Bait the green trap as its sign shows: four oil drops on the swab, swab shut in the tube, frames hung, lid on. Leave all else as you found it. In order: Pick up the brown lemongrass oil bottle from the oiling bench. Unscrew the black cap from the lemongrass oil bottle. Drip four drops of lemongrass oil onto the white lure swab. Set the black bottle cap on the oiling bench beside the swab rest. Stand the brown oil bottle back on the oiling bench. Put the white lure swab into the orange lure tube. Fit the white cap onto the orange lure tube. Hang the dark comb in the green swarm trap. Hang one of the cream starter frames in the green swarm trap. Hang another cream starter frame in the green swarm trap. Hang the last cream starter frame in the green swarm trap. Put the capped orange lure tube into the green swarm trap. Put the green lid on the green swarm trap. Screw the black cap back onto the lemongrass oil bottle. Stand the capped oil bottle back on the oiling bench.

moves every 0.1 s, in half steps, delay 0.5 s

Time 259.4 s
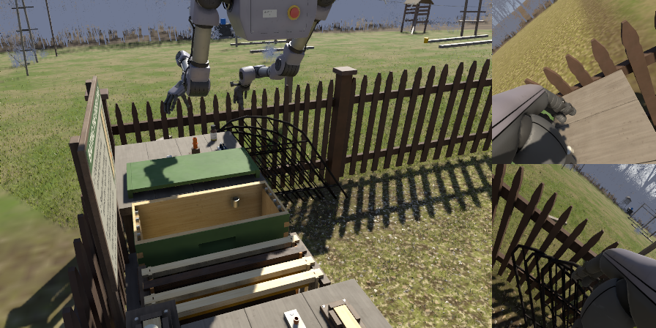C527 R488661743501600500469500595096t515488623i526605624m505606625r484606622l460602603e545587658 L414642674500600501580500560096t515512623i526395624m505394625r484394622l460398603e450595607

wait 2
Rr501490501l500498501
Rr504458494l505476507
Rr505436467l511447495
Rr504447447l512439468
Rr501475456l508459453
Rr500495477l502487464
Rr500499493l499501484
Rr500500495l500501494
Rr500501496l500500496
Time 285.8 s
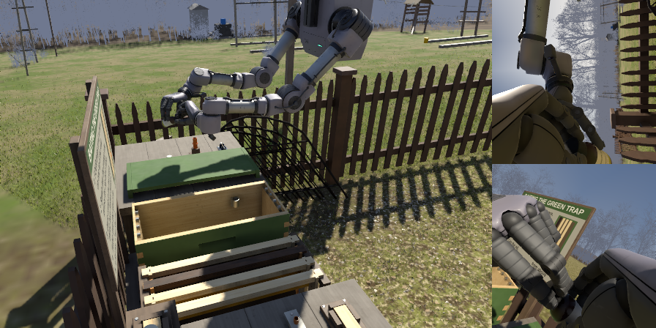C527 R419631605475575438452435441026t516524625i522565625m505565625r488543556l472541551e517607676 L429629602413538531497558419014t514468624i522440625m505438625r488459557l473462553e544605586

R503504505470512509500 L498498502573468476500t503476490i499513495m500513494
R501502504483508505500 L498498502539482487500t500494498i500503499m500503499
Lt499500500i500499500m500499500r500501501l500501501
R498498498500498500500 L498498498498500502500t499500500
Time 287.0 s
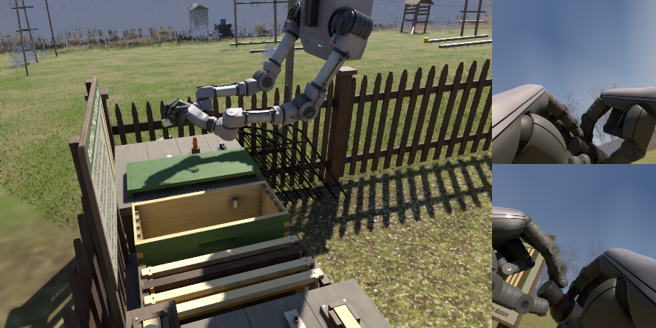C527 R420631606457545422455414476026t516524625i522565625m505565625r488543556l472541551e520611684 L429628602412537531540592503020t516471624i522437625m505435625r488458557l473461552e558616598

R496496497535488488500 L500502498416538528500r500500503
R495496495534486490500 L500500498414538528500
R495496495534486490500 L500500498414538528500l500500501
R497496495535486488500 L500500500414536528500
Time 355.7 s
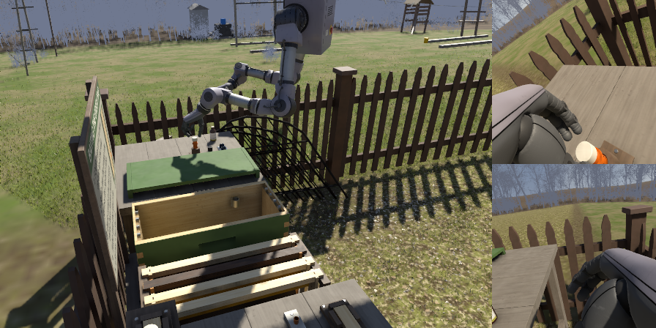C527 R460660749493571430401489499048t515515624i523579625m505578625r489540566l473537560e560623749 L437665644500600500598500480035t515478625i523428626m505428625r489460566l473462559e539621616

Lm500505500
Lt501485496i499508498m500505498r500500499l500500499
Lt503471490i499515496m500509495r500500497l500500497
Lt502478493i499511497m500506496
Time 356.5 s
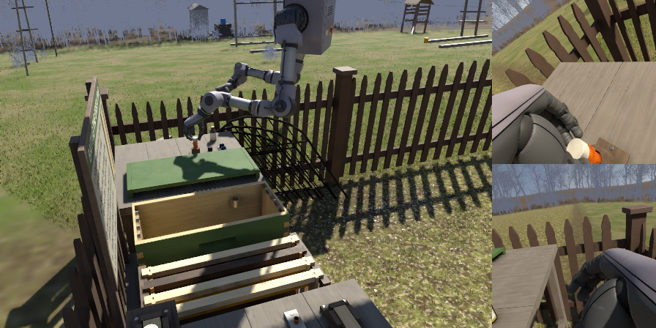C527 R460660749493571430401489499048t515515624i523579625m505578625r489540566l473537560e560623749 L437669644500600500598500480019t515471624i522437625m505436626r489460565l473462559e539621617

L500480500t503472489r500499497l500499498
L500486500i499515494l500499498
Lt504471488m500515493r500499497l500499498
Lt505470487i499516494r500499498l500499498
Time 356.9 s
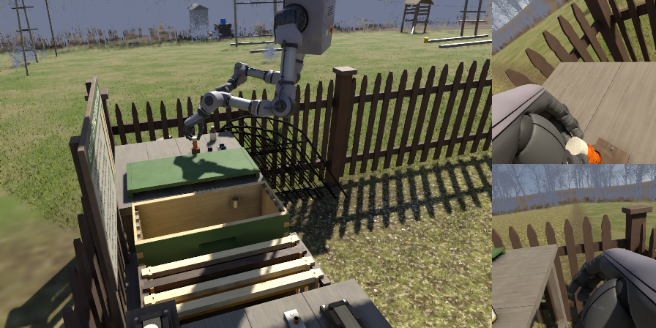C527 R460660749493571430401489499048t515515624i523579625m505578625r489540566l473537560e560623749 L437668644500600500598500480017t515469624i522438625m505436625r489460561l473462556e539621617

hold
Lt505469486m500516493r500499499
Rt500497501i500504502m500502501r500500501 Lr500499499l500499499
Rt500489501i501510502m500509501r500498513l500498505 Lt505469487
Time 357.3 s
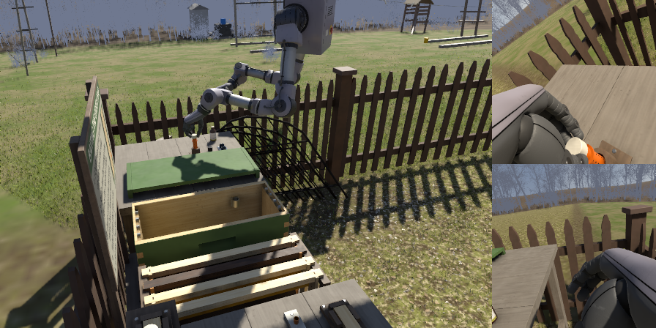C527 R460660749493571430401489499048t515515624i523579625m505578625r489540566l473537560e560623749 L437665644500600500598500480017t514469624i522438625m505436625r488459558l473461553e539621616

Rt500480500i502519500m500519501r500507537l500501526
Rt500477499i502519499m500524500r497544553l496525546
Rt500482498m500520499r495561543l489555541
Ri501509498r496553520l488559520
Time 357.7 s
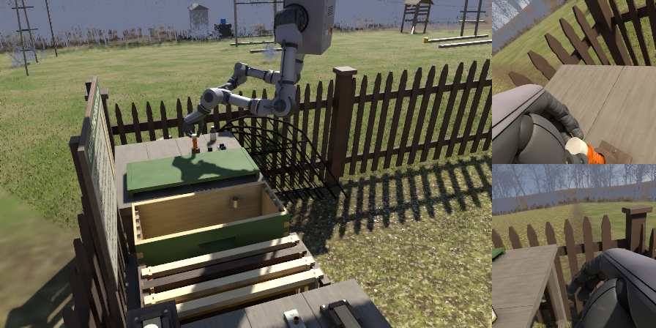C527 R460660749493571430401489499048t515515624i523579625m505578625r489540566l473537560e560623749 L437665644500600500598500480016t514468624i522438625m505436625r488458556l472460551e539621616

Rm500504499r497531501
Rr499514498l496516495
R501498504t500501501i500498501m500498500r500503498l502491502 L500496500
R512496522506494503500t500505501i499493501m500495500r500495499l503484504 L500482500t505468486i499517493
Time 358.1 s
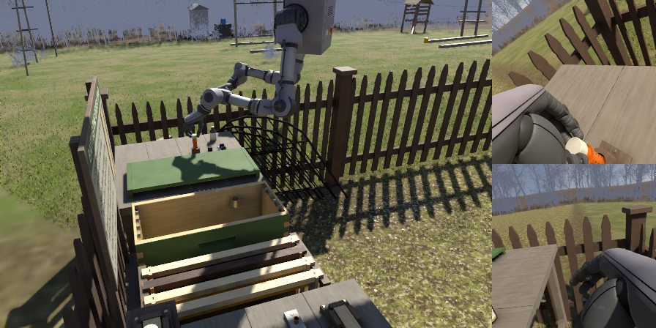C527 R460660749493571430401489499091t515494624i525600626m505599626r488560614l472546597e560623749 L437665644500600500598500480016t515468624i522438625m505436625r488457556l472460551e539621616

R527492545511490506500t500508501i499490501m500492500r501490500l504482503 L500462500
R539486568517486509500t500511501i499490500m500490500r501489500l503487501 L499436504499504496500t505467485i499518493m500517492
R547484581521482510500t500512501i499490500m500489500r501489500l501495500 L501416508498510489500
R550482588520480512500i499490500m500489500r501489500l501496500 L500412514500520488500t505464483i498519492m500518491
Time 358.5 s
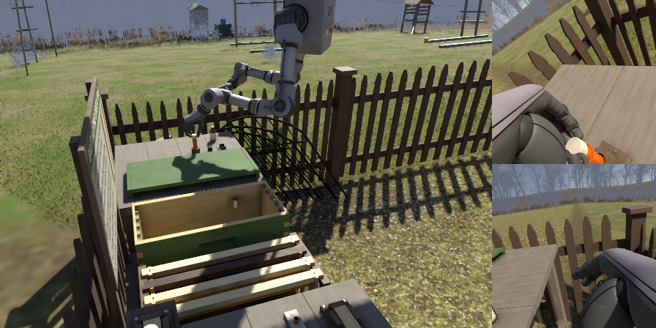C527 R460660749493571430401489499096t515488623i526605624m505606625r484605622l461597605e560623749 L437665644500600500598500480016t515468624i522438625m505436625r488457556l472460551e539621616

R550482588520478512500t500505499i499489500m500489500r501489500l501497500 L500420520502530486500
R550484586519480509500t500506499i499489500m500489500r501489500 L502436523504534487500
R548484588519480509500t500509500i499489500m500488500r501489500 L502446523508534487500
R551484588518480511500t500511500i499490500m500488500r500495500 L502456523510534490500
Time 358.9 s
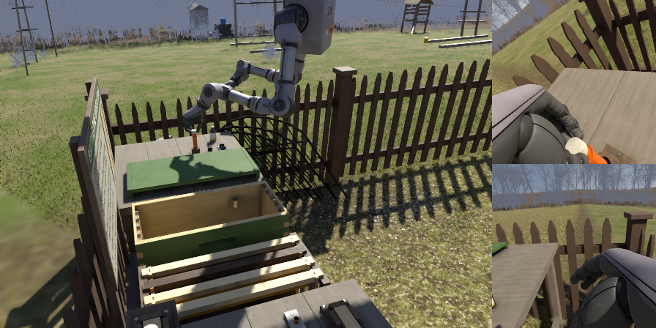C527 R467658760495577437402485489083t515498626i525594626m505597625r485593622l466577609e566624761 L437654645502600499597498478016t515468624i522438625m505436625r488457556l472460551e534619611

R550484586518480511500t500511500i500495500m500495500r500495500 L502464523511534494500
R551484588518480511500t500510500i500497500m500496500r500497500 L504468523513534494500
R551484588518480511500t500504499i500496499 L504472523515534497500
R552484586518480511500t501514497i499490498m500493499 L502474523514534498500
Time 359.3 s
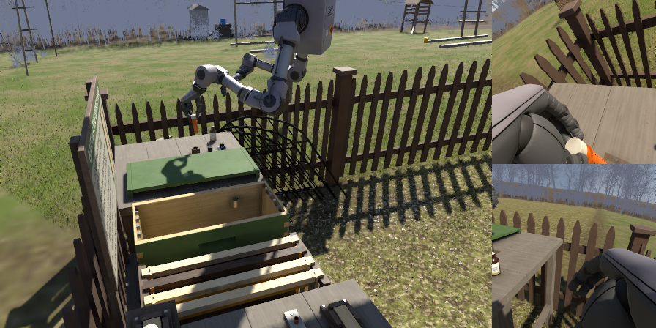C527 R478655780497586449406480472060t515507624i524580626m505583625r486580622l466573609e575621779 L438639649511599500590490457016t514468624i522439625m505436625r488457556l472460551e523612603

R552484586518478511500t500501500i500500499m500498500 L504478523516532499500
R551484588518478513500t500506500i500499500m500498500 L504480523518532501500
R550484586516480513500t499495501i500506501m500502500 L502482521518530503500
R552486586516480511500i500503501 L503484519519530505500
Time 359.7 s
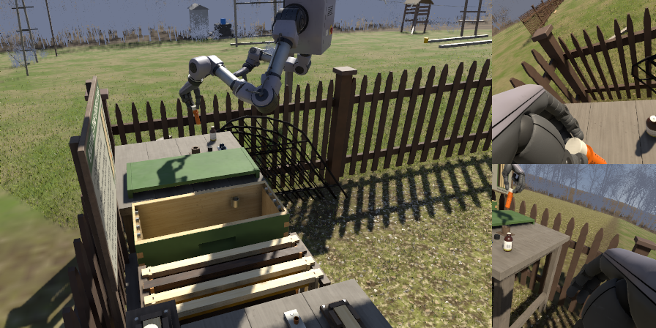C527 R489652799496592461414477455040t515519625i523573626m505575625r487574622l466573609e584613797 L439631654517599504575490435016t514468624i522439625m505436625r488457556l472460551e516605596

R549486582516480511500m500501500 L504486521519530505500t507465483
R540488570514484511500 L505486519521528506500
R531490554511488508500 L504488521523528508500
R518496527 L505490519523526510500
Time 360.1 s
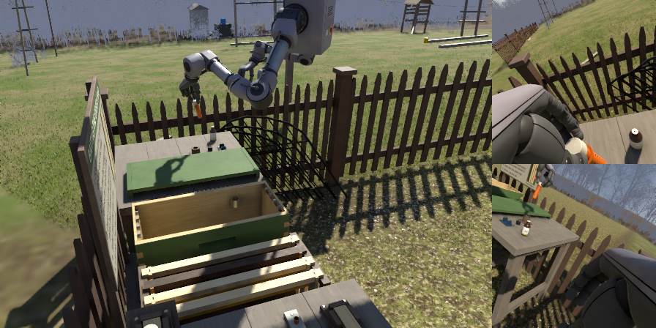C527 R501648818492596474425477438031t516525624i523570625m505571625r487573622l466573609e592602810 L440626659518598512557499418016t514468624i522439625m505436625r488457556l472460551e511600593

R505500509502498500500 L505490519523526510500
L503492519524524512500
L503492519524522512500
L507494519526520513500
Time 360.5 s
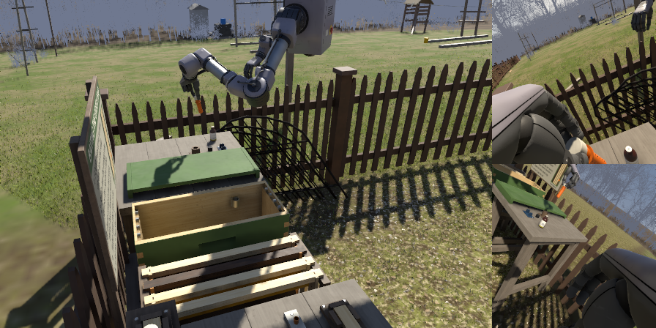C527 R510645835487598483435479427036t515521624i523572625m505572625r487573622l466573609e595593818 L441623664517596522538515408016t516468624i522438625m505436625r488457556l472460551e509597592

L507496519526520515500
L505498517526518515500t504466484
L505498519528516515500
L505498519529514517500
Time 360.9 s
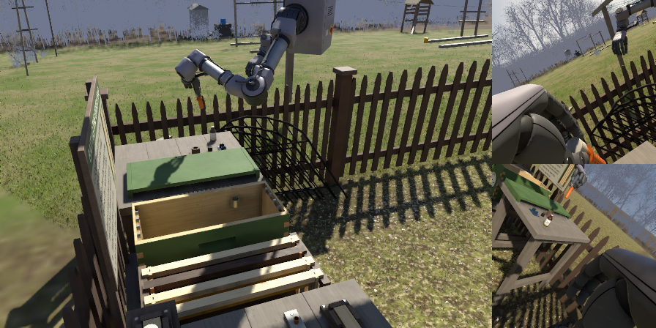C527 R511645837487598484437479425036t515521624i523572625m505572625r487573622l466573609e595592818 L442621669515592536517534407016t516468624i522438625m505436625r488457556l472460551e507597592

L505498517529512517500
L505500517529512517500
L505500517527510517500
L502500511516506511500
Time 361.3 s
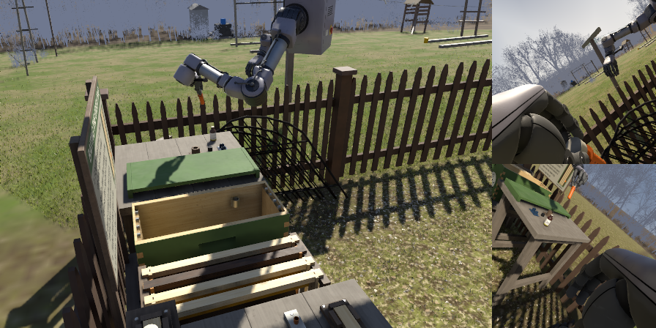C527 R511645837487598484437479425036t515521624i523572625m505572625r487573622l466573609e595592818 L443620674511585552500552415016t516468624i522439625m505436625r488457556l472460551e507599594

L502500502506502503500
R500500500 L500500500
Lt503466484i498520492
hold
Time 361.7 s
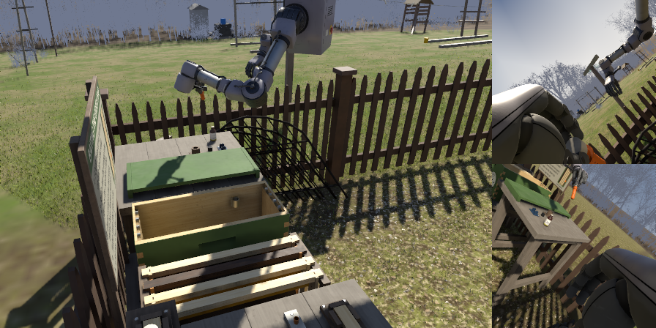C527 R511645837487598484437480425036t515521624i523572625m505572625r487573622l466573609e595592818 L444619678507572569485569429016t516468624i522439625m505436625r488457556l472460551e508601597

B500502502
B499507505
B499513509
B498519513
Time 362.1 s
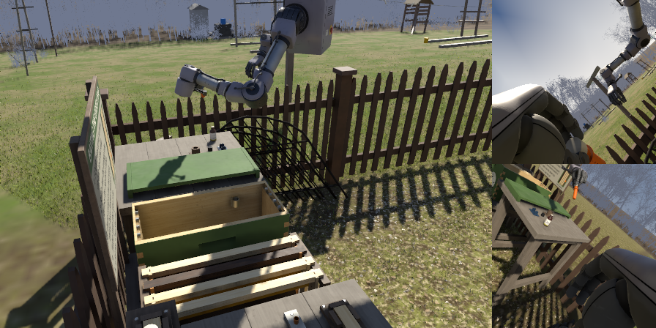C527 R511645837487598484437480425036t515521624i523572625m505572625r487573622l466573609e595592818 L444619679505569572481572433016t516468624i522439625m505436625r488457556l472460551e508602597

B498524516
B497529519
B497534523
B496539526
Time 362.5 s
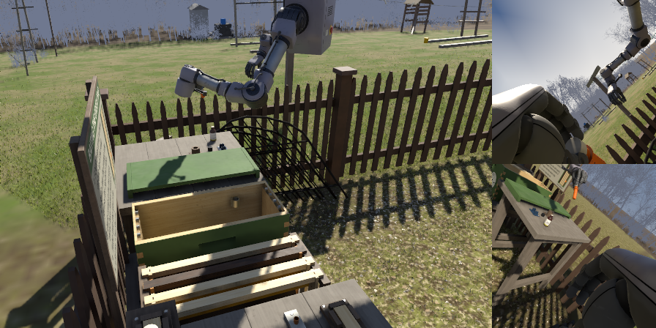C527 R510645835487598484437480425036t515521624i523572625m505572625r487573622l466573609e593592816 L444619677505569572482572433016t515468624i522439625m505436625r488457556l472460551e508602594

B495543528
B495548532
B494552536
B494556538
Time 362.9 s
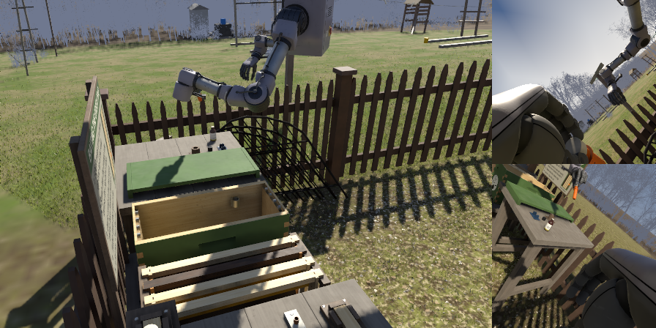C527 R499645821488598484441480422036t515521624i523572625m505572625r487573622l466573609e582592805 L442619659501569572486572432016t515468624i522439625m505436625r488457556l472460551e511602578

B493559540
B492562542
B492564543
B492567545
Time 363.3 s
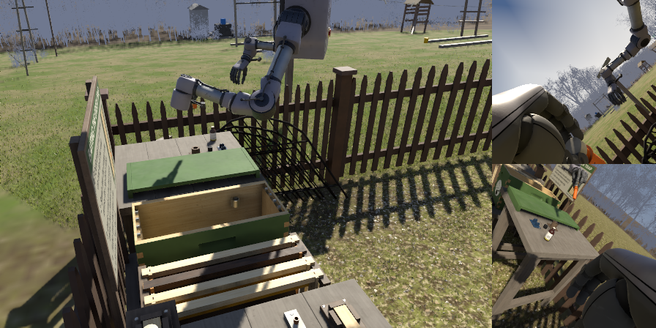C527 R484645795489598483449480417036t515521624i523572625m505572625r487573622l466573609e567592786 L441619629495569572492572431016t515468624i522439625m505436625r488457556l472460551e517602553

B492570547
B491571548
B491572549
B491573550
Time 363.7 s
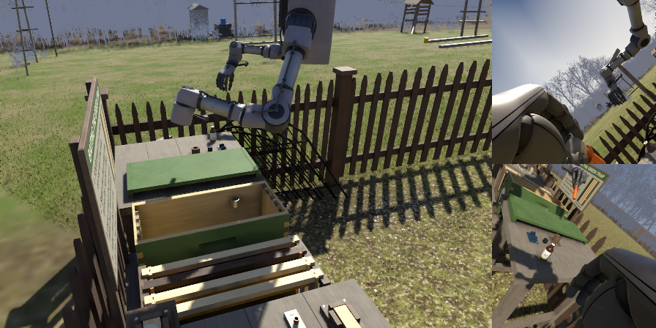C527 R466645757492598481459480411036t515521624i523572625m505572625r487573622l466573609e550592758 L444619587486569571500572430016t515468624i522439625m505436625r488457556l472460551e530602521

B491574550
B491574549
R502500500 B491574549
B491572549
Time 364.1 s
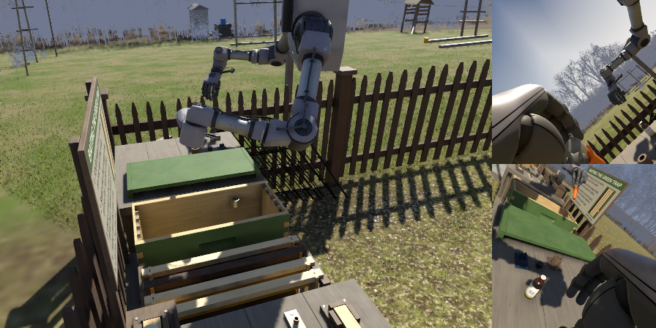C527 R451645712494598480472480406036t515521624i523572625m505572625r487573622l466573609e534592724 L454619540476569568510572431016t515468624i522439625m505436625r488457556l472460551e548602487

B491571548
B491571548
B491568546
B491567545
